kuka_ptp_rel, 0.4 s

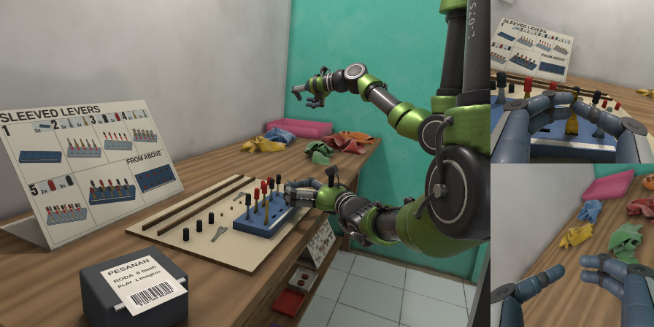R joints 36 -12 128 45 -48 85, 510 -475 261, 65 -57 -50, -75 -58 -32, 19, tips 0 -18 130, 12 18 130, -12 17 131. L joints -62 -22 87 32 36 66, 388 -33 83, 100 -7 2, -7 -99 13, 0, tips 0 9 129, 12 -7 131, -12 -8 131. Torso joints 647. Base. Camera 109 739 364, 44 -86 -27, -88 -47 4

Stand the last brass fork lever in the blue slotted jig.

R: GRIP(18.2)
L: PTP_REL {A1 -1.03, A2 0.64, A3 -0.02, A4 6.24, A5 -3.75, A6 -10.44}
